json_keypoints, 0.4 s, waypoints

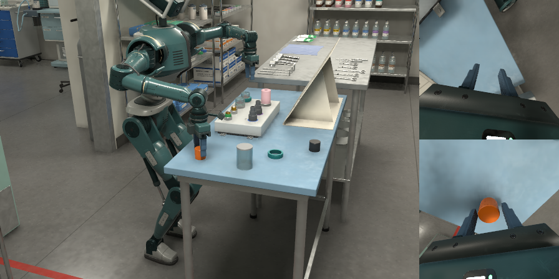R 413 -485 33, 0 0 -100, 71 -71 0, 54. L 361 318 115, 0 -1 -100, -71 71 -1, 43. Base. Camera 1050 -1914 728, -36 85 -38, 93 38 -3
{"right": {"points": [413.3, -485.0, 152.6, 386.5, -458.7, 32.7, 439.1, -511.2, 32.5]}, "left": {"points": [360.2, 318.6, 235.5, 338.3, 340.0, 115.2, 382.8, 295.3, 115.7]}, "base": [0.0, 0.0, 0.000]}

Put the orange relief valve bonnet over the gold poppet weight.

{"right": {"points": [413.0, -485.0, 148.6, 386.5, -458.7, 28.6, 439.1, -511.2, 28.5]}, "left": {"points": [360.1, 318.7, 235.4, 338.2, 340.1, 115.1, 382.7, 295.4, 115.6]}}
